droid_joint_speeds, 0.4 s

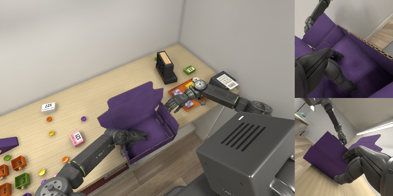R joints 35 57 -45 87 141 -67 -91, 467 -194 91, 3 64 -77, 3 77 64, 55, tips 12 5 104, 18 73 105, 3 72 105, -10 73 102, -23 75 92. L joints 77 39 -103 101 -79 40 137, 441 42 13, 1 -2 -100, 6 100 -2, 81, tips 13 9 103, 18 -89 104, 3 -90 105, -11 -90 102, -23 -88 86. Torso joints 739. Base. Camera 102 183 865, 53 -32 -79, -54 -84 -2

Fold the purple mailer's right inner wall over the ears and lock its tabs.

[0.05, -0.18, -0.11, 0.13, -0.17, 0.25, 0.15, 0.38, 0.000, 0.014, 0.000, 0.000, -0.008, -0.001, 0.000, -0.009, 0.000, 0.000, -0.008, 0.000, 0.000, -0.005, -0.001, -0.01, 0.00, 0.00, -0.01, 0.00, 0.00, -0.01, 0.00, 0.000, 0.000, 0.000, 0.000, 0.000, 0.000, 0.000, 0.000, 0.000, 0.000, 0.000, 0.000, 0.000, 0.000, 0.000, 0.003, 0.000, 0.000, 0.000]
